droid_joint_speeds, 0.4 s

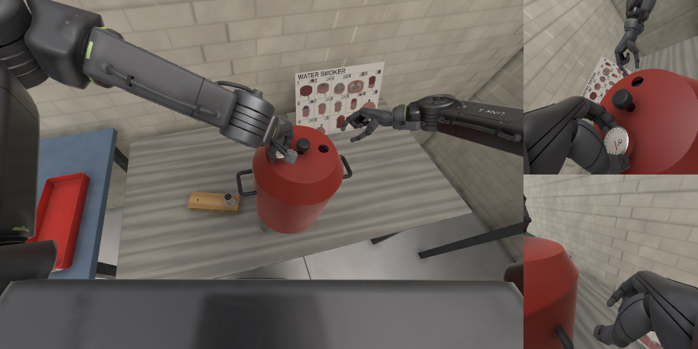R joints 89 59 -120 77 -8 42 117, 547 -260 343, -17 55 -82, 80 56 21, 18, tips 13 18 105, 13 61 105, 5 37 62, -8 34 55, -18 33 50. L joints 110 20 -116 123 54 -55 87, 431 -42 413, 1 -1 -100, -84 53 -1, 32, tips 13 -12 104, 21 -58 105, 6 -57 105, -9 -36 47, -19 -35 42. Torso joints 862. Base. Head 0 59. Camera 123 -2 816, 51 0 -86, 0 -100 0

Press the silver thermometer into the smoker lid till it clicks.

[0.00, 0.00, 0.00, 0.00, 0.00, 0.00, 0.00, 0.77, 0.000, 0.000, 0.000, 0.000, 0.000, 0.000, 0.000, 0.000, 0.000, 0.000, 0.000, 0.000, 0.000, 0.000, 0.000, 0.00, 0.00, 0.00, 0.00, 0.00, 0.00, 0.00, 0.59, -0.009, 0.083, 0.025, 0.007, -0.043, 0.013, 0.003, -0.039, 0.017, 0.000, 0.000, 0.000, 0.000, 0.000, 0.000, 0.000, 0.000, 0.000, 0.000, 0.00, 0.00]
